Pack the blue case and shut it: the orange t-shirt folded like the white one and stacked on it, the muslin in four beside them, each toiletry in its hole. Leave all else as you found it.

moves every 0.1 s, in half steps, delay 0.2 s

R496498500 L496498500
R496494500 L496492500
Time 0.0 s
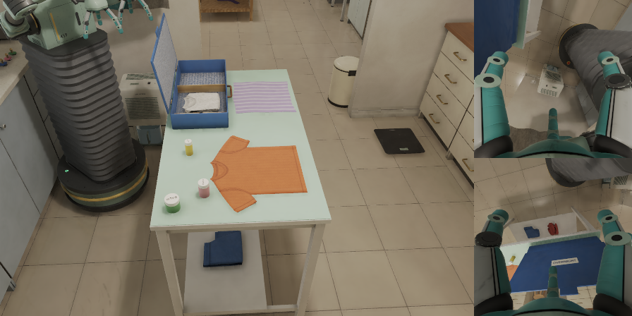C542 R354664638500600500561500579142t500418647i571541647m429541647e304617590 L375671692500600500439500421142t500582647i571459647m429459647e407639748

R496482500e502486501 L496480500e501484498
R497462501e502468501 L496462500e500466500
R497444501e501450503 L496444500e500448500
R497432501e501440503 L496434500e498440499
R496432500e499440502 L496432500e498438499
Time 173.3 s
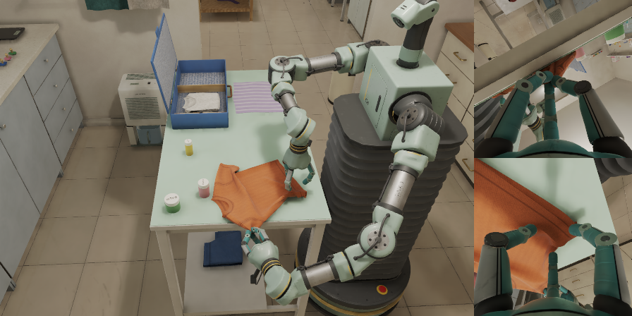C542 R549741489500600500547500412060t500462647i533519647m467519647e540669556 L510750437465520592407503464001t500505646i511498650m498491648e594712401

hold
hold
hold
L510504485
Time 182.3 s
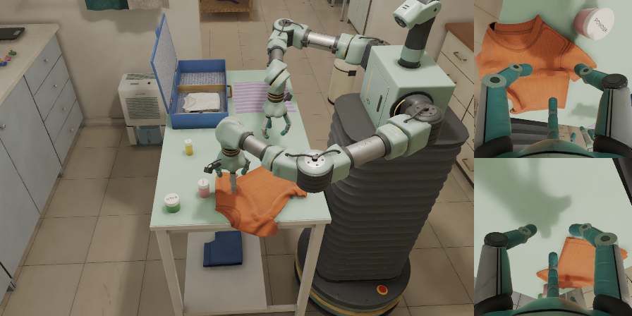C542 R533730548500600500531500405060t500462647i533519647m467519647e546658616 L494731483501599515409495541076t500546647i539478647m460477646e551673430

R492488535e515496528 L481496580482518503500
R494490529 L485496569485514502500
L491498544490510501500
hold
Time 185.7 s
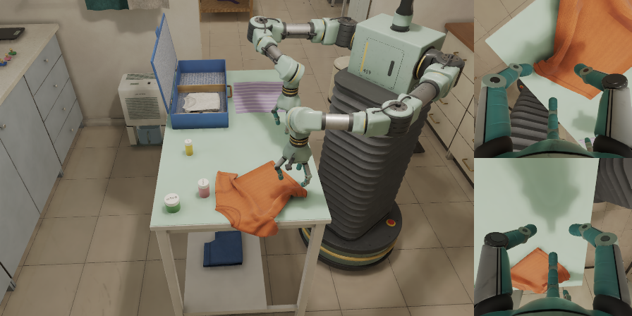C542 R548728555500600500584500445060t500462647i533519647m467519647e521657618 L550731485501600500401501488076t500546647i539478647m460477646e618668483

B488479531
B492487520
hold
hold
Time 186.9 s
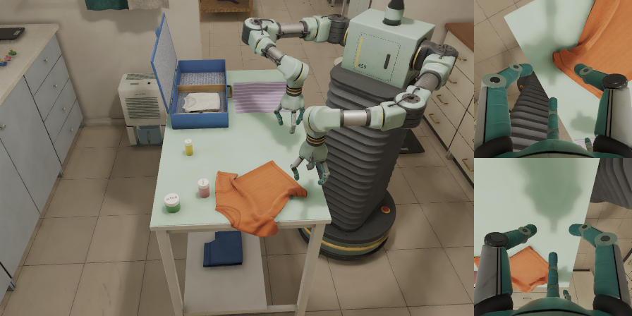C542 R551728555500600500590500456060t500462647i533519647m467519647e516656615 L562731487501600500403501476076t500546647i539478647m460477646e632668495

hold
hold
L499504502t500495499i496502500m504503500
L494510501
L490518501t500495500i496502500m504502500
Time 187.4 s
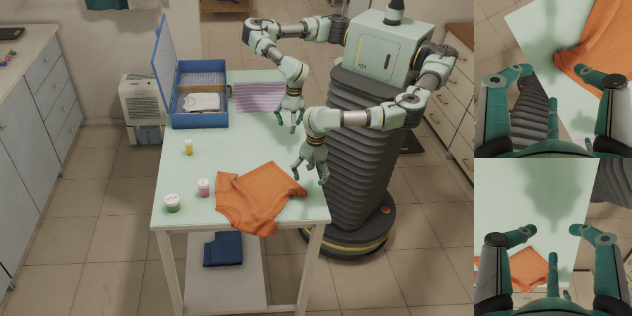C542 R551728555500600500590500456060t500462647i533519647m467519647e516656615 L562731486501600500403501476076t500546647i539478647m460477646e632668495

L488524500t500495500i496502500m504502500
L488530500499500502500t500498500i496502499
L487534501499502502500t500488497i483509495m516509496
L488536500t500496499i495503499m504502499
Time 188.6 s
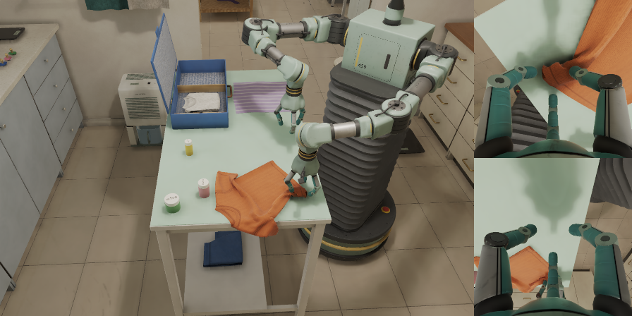C542 R551728555500600500590500456060t500462647i533519647m467519647e516656615 L557747486500600500403500477060t500538646i532481646m467481647e626677500

L503506502
hold
L505498503
hold
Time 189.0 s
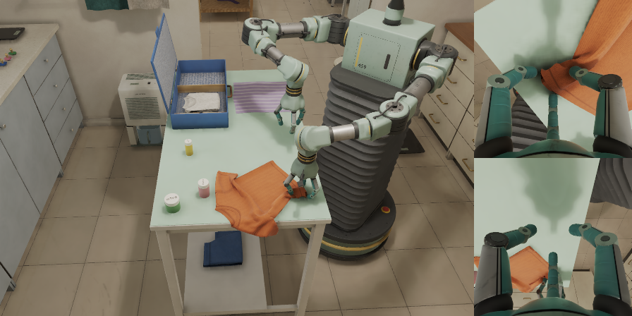C542 R551728555500600500590500456060t500462647i533519647m467519647e516656615 L556750486500600500403500477060t500538646i532481646m467481647e625679501

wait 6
Lt500492500i493504500m507504500
Lt500488500i490506500m510506500
Lt500488500i490506500m510506500
Lt500492500i493504500m507504500
Lt500496499i496503499m505503499
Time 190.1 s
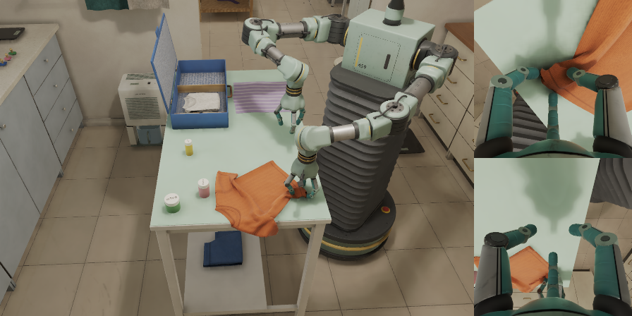C542 R551728555500600500590500456060t500462647i533519647m467519647e516657615 L556750486500600500403500477048t500531647i527484646m472484647e625680501

Lt500493498i491505497m509505497
Lt500492497i491506496m510506496
Li492504497
Lt500496499i495503498m505503498
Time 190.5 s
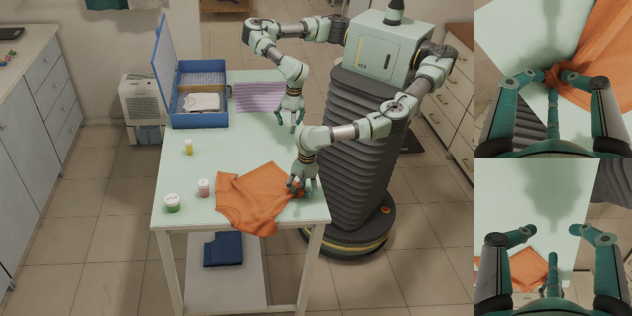C542 R551728555500600500590500456060t500462647i533519647m467519647e516656615 L556750486500600500403500477029t500523646i519489645m481489646e625680501

hold
L504496500t500498500i498501500m502501500
Lt500498500i498501500m502501500
Li499500500m501500500
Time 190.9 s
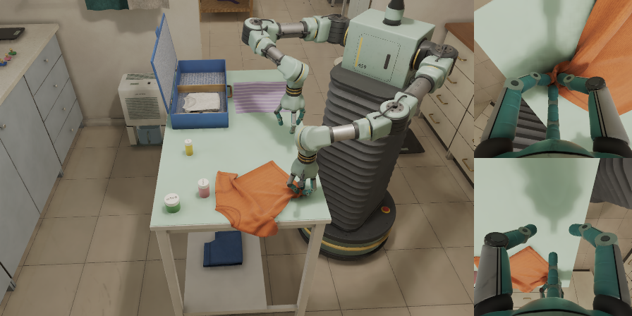C542 R551728555500600500590500456060t500462647i533519647m467519647e516656615 L556750486500600500403500477011t500515644i511494642m489494643e625680501

Lt500500501i501500501m499499501
Lt500501501i503499502m497498502
Lt500502501i503498502
Li503498502m497499502
Lt500502501m498499501
Li502499501m498499501
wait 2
Lt500493497i491505496m509505496
Lt500482491i479513486m521512486
L505496503t500474484i469518475m531518475
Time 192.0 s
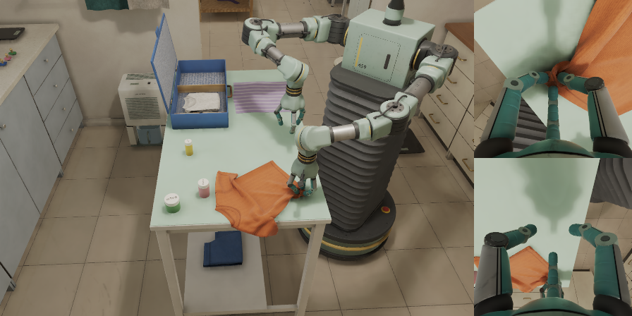C542 R551728555500600500590500456060t500462647i533519647m467519647e516656615 L556750486500600500403500477018t500517646i515491645m486492645e625680501

L505494503t500477485i473516476m527515476
Lm526515477
L504494500m525514478
L504494500i473515477
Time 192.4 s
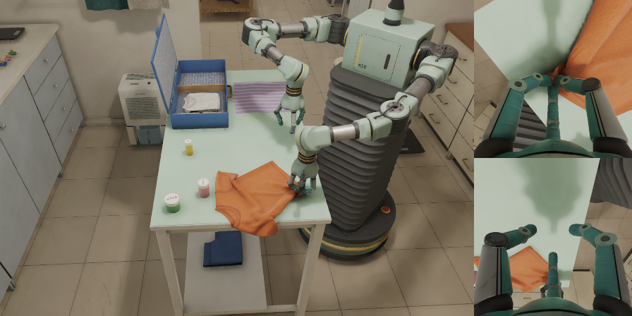C542 R551728555500600500590500456060t500462647i533519647m467519647e516656615 L557749486500600500403500477001t500510643i508496642m494497641e625679501

hold
hold
Lt500478485m526515478
hold
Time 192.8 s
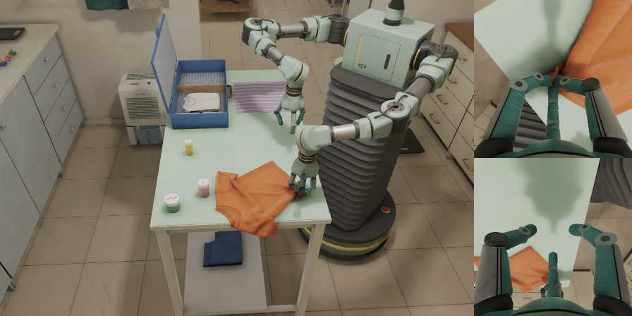C542 R551728555500600500590500456060t500462647i533519647m467519647e516656615 L557749486500600500403500477001t500510643i508497642m494497641e625679501

hold
Lm526515477
L503496502
L504492505
L506488506
L506484506
L506484506
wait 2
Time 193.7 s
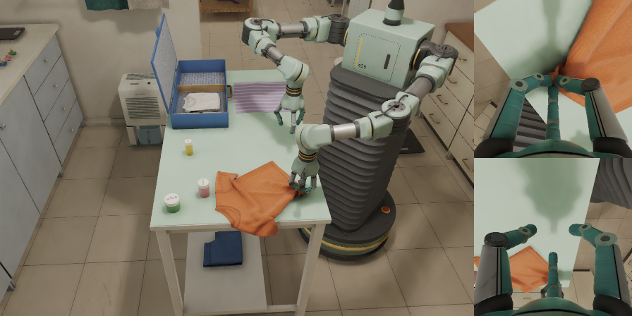C542 R551728555500600500590500456060t500462647i533519647m467519647e516656615 L557748486500600500403500477000t500510643i508497642m494497641e626678500

hold
hold
L505492503
L507488504
L507484504
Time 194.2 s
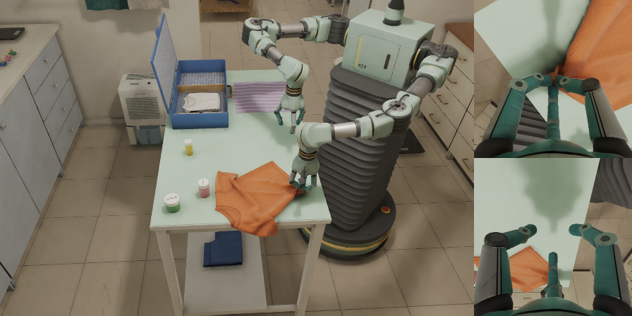C542 R551728555500600500590500456060t500462647i533519647m467519647e516656615 L557747487500600500403500477000t500510643i508497642m494497641e626678500

L507484504
L507488504
hold
hold
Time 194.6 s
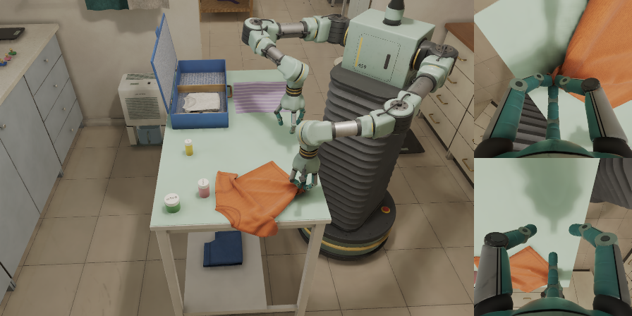C542 R551728555500600500590500456060t500462647i533519647m467519647e516656615 L557745487500600500403500477000t500510643i508497642m494497641e627677499

L503496502
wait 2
L505492503
L504488505
L506484506
L506484506
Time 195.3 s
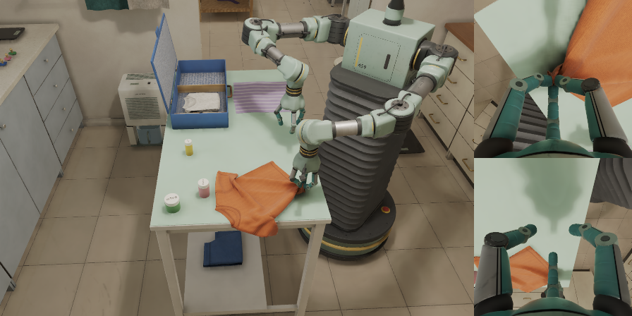C542 R551728555500600500590500456060t500462647i533519647m467519647e516656615 L558744488500600500403500477000t500510643i507497642m494497642e627676499

hold
hold
L503494502
hold
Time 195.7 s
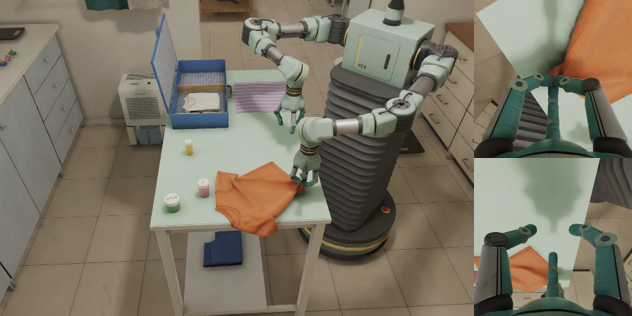C542 R551728555500600500590500456060t500462647i533519647m467519647e516656615 L558742488500600500403500477000t500510643i507497642m494497642e628675498

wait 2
L505492503
L505488503
L506484506
L506482506
hold
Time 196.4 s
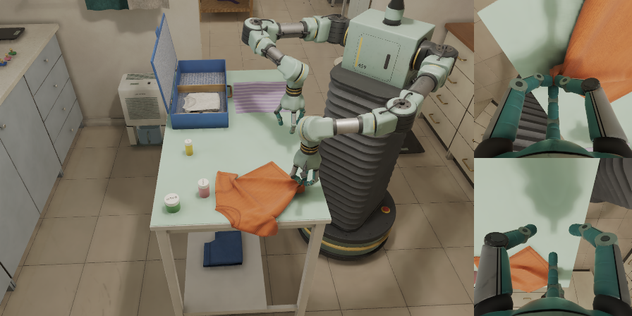C542 R551728555500600500590500456060t500462647i533519647m467519647e516656615 L558742489500600500403500477000t500510643i507497642m494497642e628675498

hold
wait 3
L504490500
L504488500
L503486502
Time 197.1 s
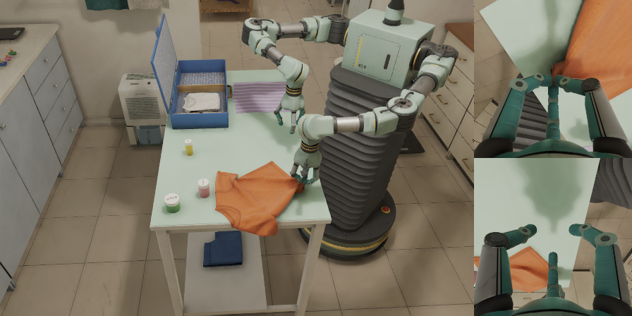C542 R551728555500600500590500456060t500462647i533519647m467519647e516656615 L558740489500600500403500477000t500510643i507497642m494497642e629674497

L503486502
hold
hold
hold
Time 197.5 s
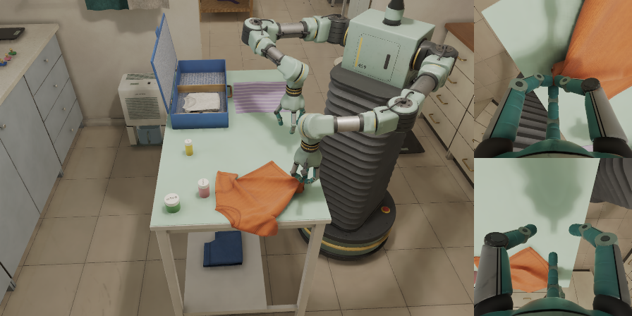C542 R551728555500600500590500456060t500462647i533519647m467519647e516656615 L558739489500600500403500477000t500510643i507497642m494497642e629673497

hold
L512492503499500513500
L521492504497500524500
L528494504498500534500
L530494505497500538500
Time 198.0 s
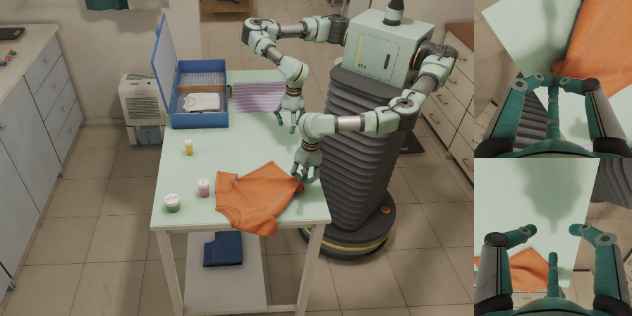C542 R551728555500600500590500456060t500462647i533519647m467519647e516656615 L559739489497600500403497477000t500510643i507497642m494497642e629673497

L531492503496500540500
L530492505496500540500t500477485
L530494505497500538500e589556475
L527496505497500538500e586560483
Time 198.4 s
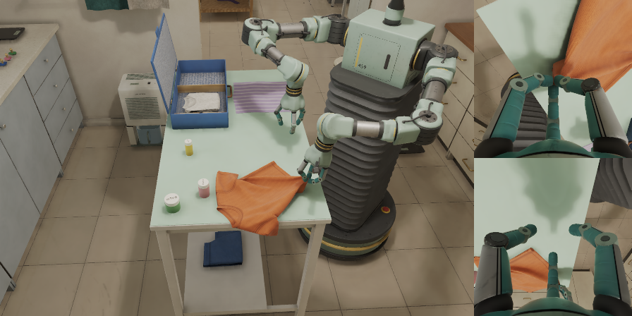C542 R551728555500600500590500456060t500462647i533519647m467519647e516656615 L562739489477597498405477477000t500510643i507497642m494497642e645678488

L528498504496500540500i472515476e585562489
L530500505495500539500e587558493
L530502505495500539500m527515476e585558499
L530504505496500540500t500476483i472515475e582558504
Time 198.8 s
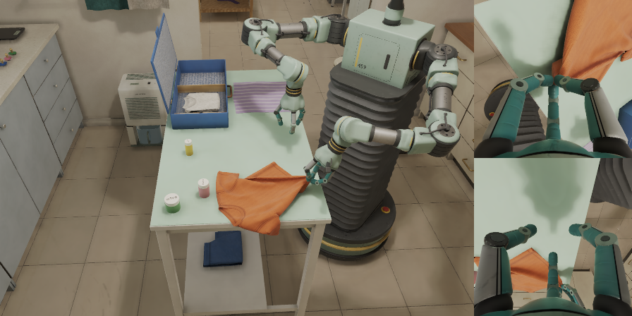C542 R551728555500600500590500456060t500462647i533519647m467519647e515656615 L565740490457590496412457478000t500510644i507497642m494497642e659687484

L530504505496500540500
L530506505497500538500t500475483
L530508505497500538500
L528508504496500540500
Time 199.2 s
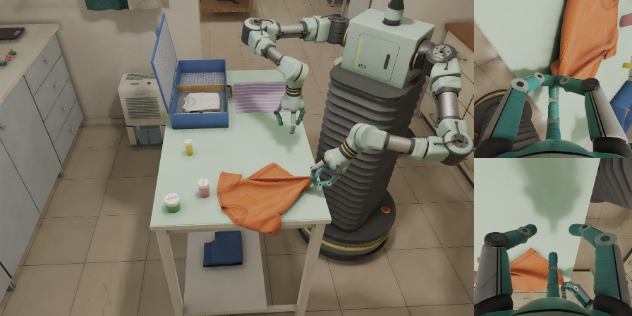C542 R551728555500600500590500456060t500462647i533519647m467519647e515656615 L568742490438579494424439479001t500510644i507498643m494498642e673697484

L528510504496500540500
L528510504495500539500
L529512502495500539500i471515475m527514476
L528512504496500537500
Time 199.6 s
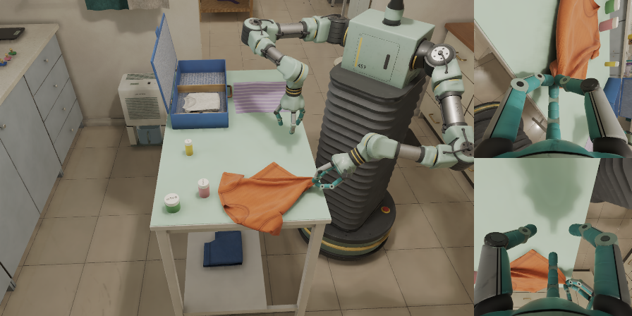C542 R551728555500600500590500456060t500462647i533519647m467519647e515656615 L570744490423564494438424481001t500511644i507498643m494498642e685707488

L526508504497500527500t500474482
Li471515474m528514476
hold
Lm528515475
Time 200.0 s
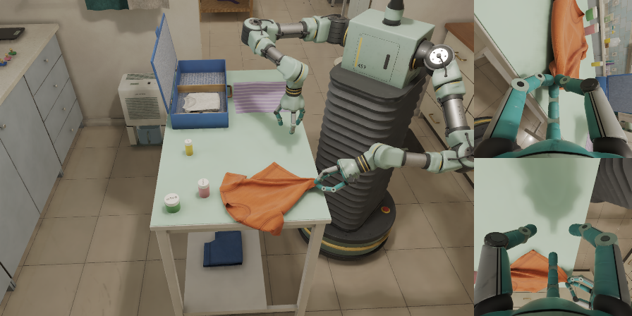C542 R551728555500600500590500456060t500462647i533519647m467519647e515656615 L572746490413549493453413482001t500511645i508498643m494498642e694715493

L515496502499498502500
hold
hold
hold
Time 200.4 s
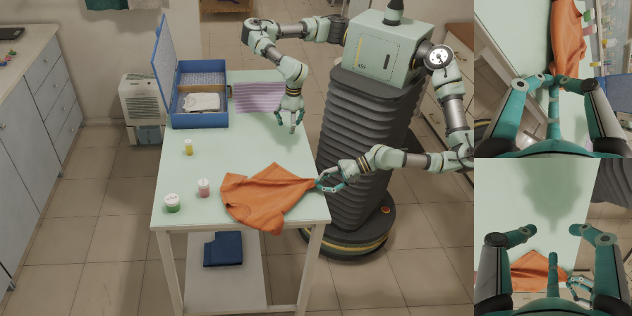C542 R550728555500600500590500456060t500462647i533519647m467519647e515656615 L572746490412547492455413482001t500511645i508498643m494498642e695717494

hold
L518496502501500503500
L522498502500500504500
L525500501499500506500
L527500503t500473481i470515473
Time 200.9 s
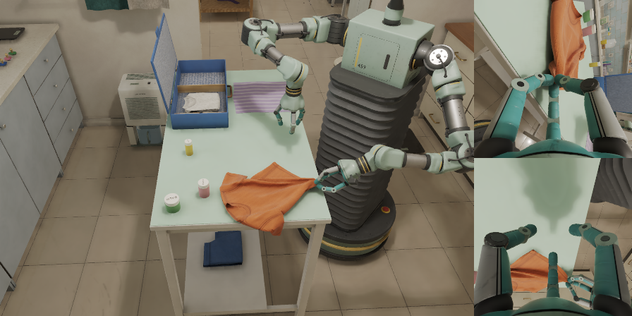C542 R550728555500600500590500456060t500462647i533519647m467519647e515656615 L572746490412546492455412482001t500511645i508498643m494498642e695717495

L525498501500500504500
hold
hold
hold
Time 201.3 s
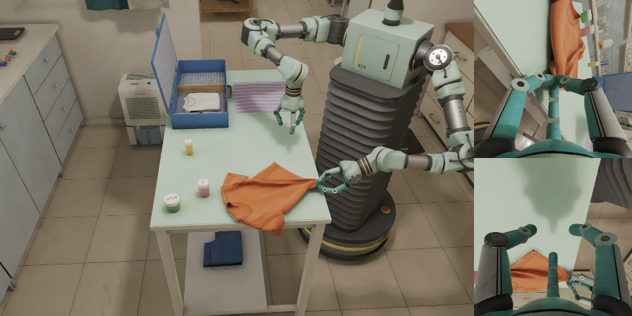C542 R550728555500600500590499456060t500462647i533519647m467519647e515656615 L573747490411544492458411483001t500511645i508498643m494498642e697718496

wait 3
L522498502499498502500
L527500503500498504500
L528500504
L528500504500500504500
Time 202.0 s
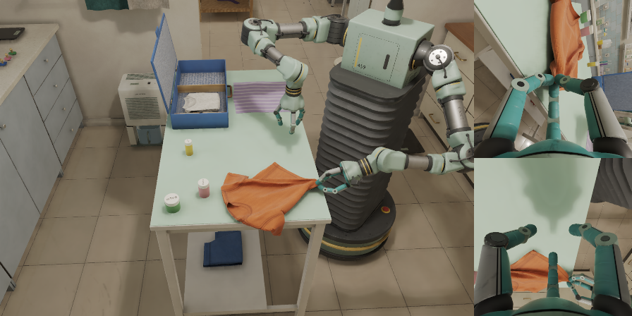C542 R550728555500600500590499456060t500462647i533519647m467519647e515656615 L574747490410543492459411483001t500511645i508498643m494499642e698718496

L524502503500500504500
hold
hold
hold
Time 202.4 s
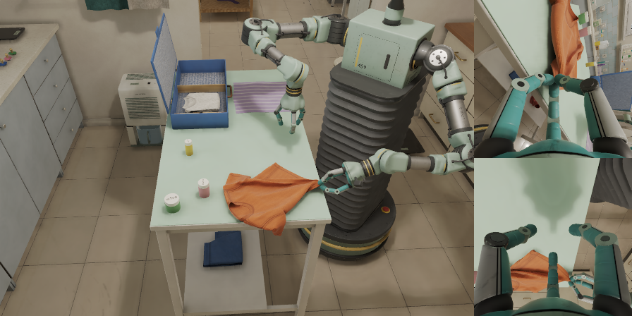C542 R551728555500600500590500456060t500462647i533519647m467519647e516656615 L575747490409541492461410483001t500511645i508498644m494499642e700720497

hold
L521498504
L524500503499500502500
L526502504500500504500
L527504503499500506500e518514516
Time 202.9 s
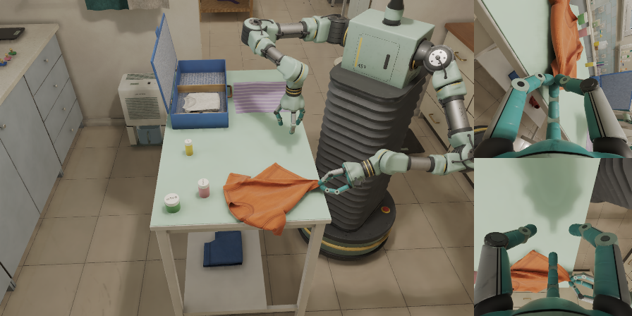C542 R551728555500600500590500456060t500462647i533519647m467519647e516656615 L576747490409540492462409483001t500511645i508498644m494499642e700720498

L526502504
L524500503
hold
Lt500472481
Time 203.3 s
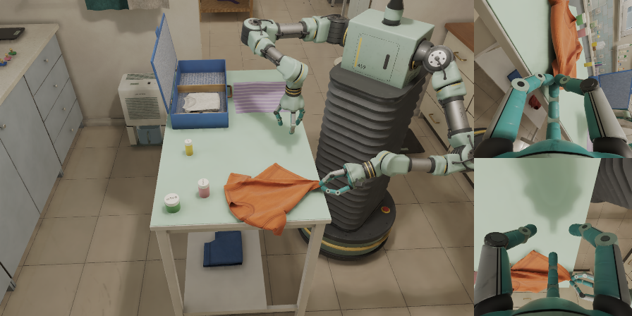C542 R550728555500600500590499456060t500462647i533519647m467519647e515656615 L576748490408538492464408483001t500511645i508498644m494499642e702722500

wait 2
L525500506501500503500i469516472m528515474
L527502505t500472480
L530504505501500506500m529515474e520510513
L531502503500500504500e519510514
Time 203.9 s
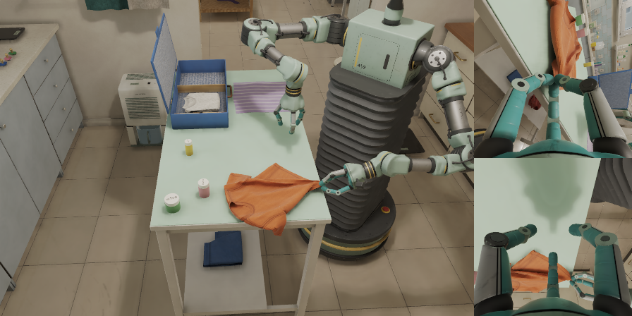C542 R550728555500600500590499456060t500462647i533519647m467519647e515656615 L577748490407537492465408483001t500511646i508498644m494498643e702723500

L531502503500500504500m529515473
Li469516471
Lt500471480
hold
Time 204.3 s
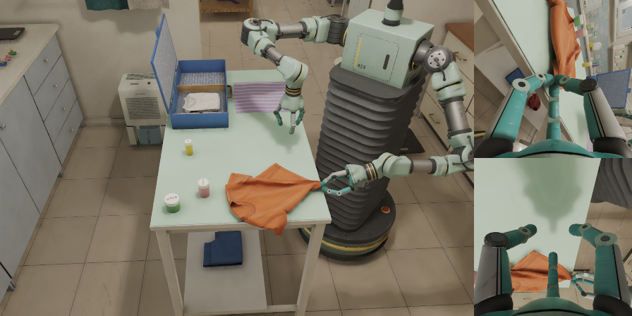C542 R550728555500600500590499456060t500462647i533519647m467519647e515656615 L578749490406534491467407483000t500511646i508498644m494499643e704725503

L523498505
L523498505i469516470m531515472
L525498506
L527500505
L532500506i468516470
L533500504t500472480
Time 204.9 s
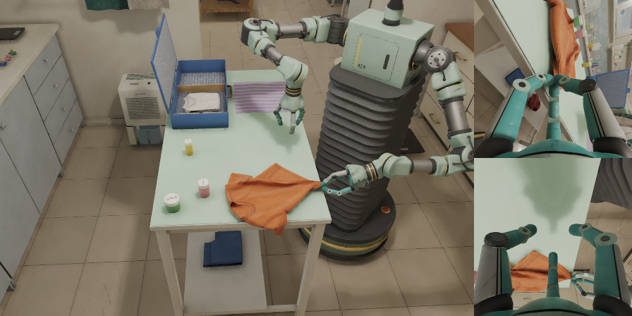C542 R550728555500600500590499456060t500462647i533519647m467519647e516656615 L578749490406534491468407483000t500510646i507498645m493499644e704725503

L527502503i466516468
L513504501i471515471m528514474
hold
Lt500498501i500498503m499497504
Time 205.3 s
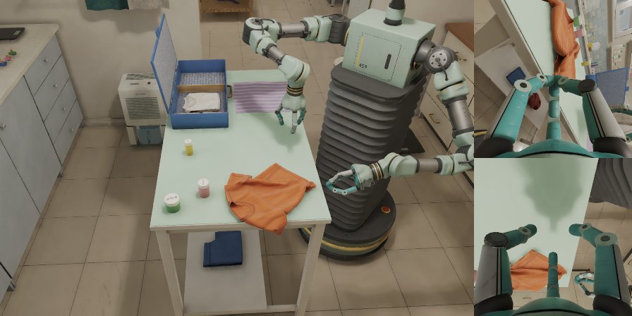C542 R552728555500600500590500456060t500462647i533519647m467519647e516656615 L583749491406533491468407484000t500508645i505499644m496500642e708724504

hold
Lt500497501i498499502m500497504
Lt500495497i494503497m503500499
Lt500494497m504501498
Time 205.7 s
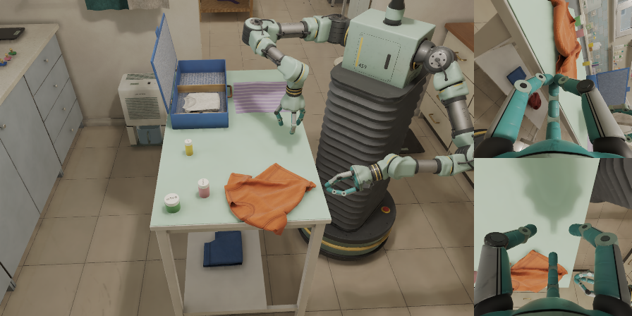C542 R551728555500600500590500456060t500462647i533519647m467519647e516657615 L582750491406534492468407483000t500510647i507496647m494498646e708724503

Li493504496m505502497
Li494503497
hold
L499492502500500496500t500503501i501499500m497498501
L499482502501500491500t500532506i527484506m472483507
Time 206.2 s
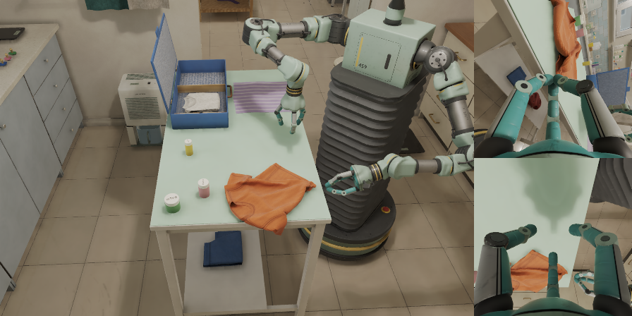C542 R551728555500600500590500456060t500462647i533519647m467519647e516657615 L583750491406534492468407483000t500508647i507496647m494497646e708724503

L498472503501500484500t500558503i549472504m450471505
L496466502501500479500t500556499i553469499m447469499
L493462503503500473500t500540493i538478493m462478493
L490458501502500471500
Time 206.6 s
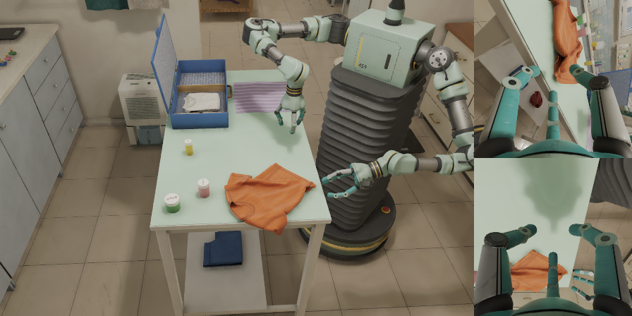C542 R551728555500600500590500456060t500462647i533519647m467519647e516657615 L582747491408539492463409483079t500551653i539478654m460477654e707723502

L487454501503500469500
L486456503504500467500m497498499
L483458504503500464500t500501500
L481464504503500462500t500499500
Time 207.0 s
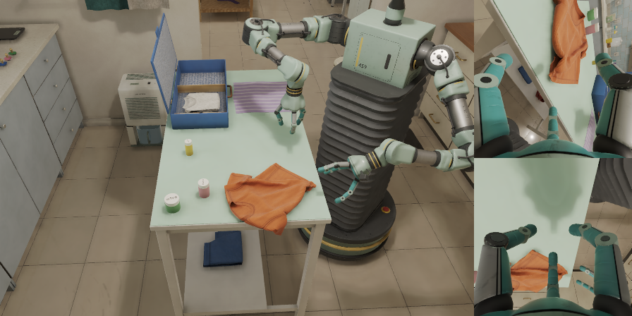C542 R551728555500600500590500456060t500462647i533519647m467519647e516657615 L581742491416553492449416482139t500579646i566462647m433461646e701717496

L476470504504500460500
L475480503505500458500
L472486504505500458500
L469490504503500457500
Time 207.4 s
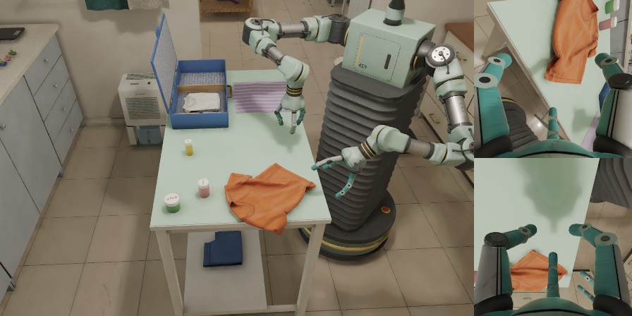C542 R551728555500600500590500456060t500462647i533519647m467519647e516657615 L578737491429570493432429480140t500578646i567461646m432461646e690708488

L465492504503500457500
L460492503503500457500
L458494502503500457500
L456494503504500460500
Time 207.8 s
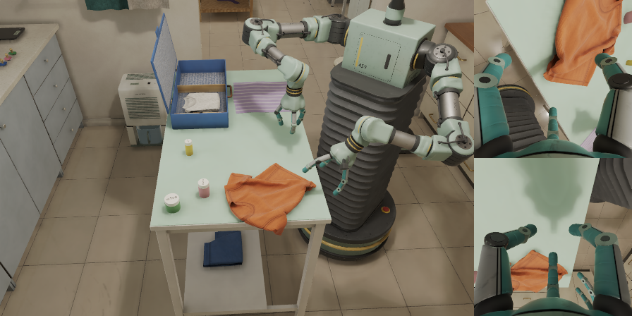C542 R551728555500600500590500456060t500462647i533519647m467519647e516657615 L573737491447585495418448478140t500578646i567461646m432461647e675698484

L454494502504500460500
L451494503503500462500
L451494503503500464500
L454494502502500466500
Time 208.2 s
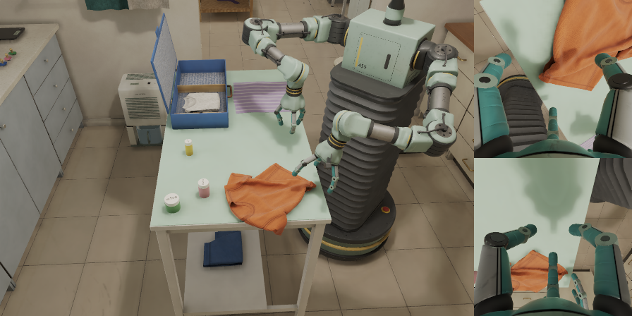C542 R551728555500600500590500456060t500462647i533519647m467519647e516656615 L566737491468595497408469478140t500578646i567461646m432461647e657688485

L457496501502500471500
L458496502501500472500
L463496503501500475500
L466496502502500478500
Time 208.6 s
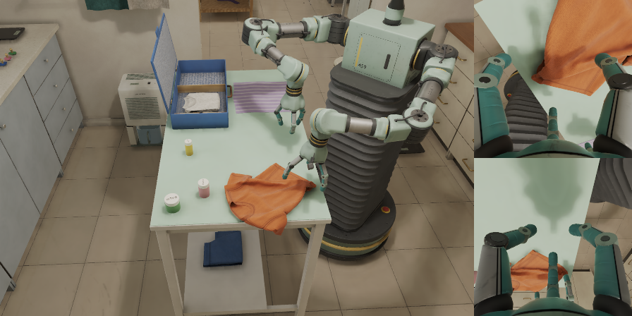C542 R551728555500600500590500456060t500462647i533519647m467519647e516656615 L558736492487599499403487477140t500578646i567461646m432461647e639680491

L476496501501500484500
hold
hold
hold
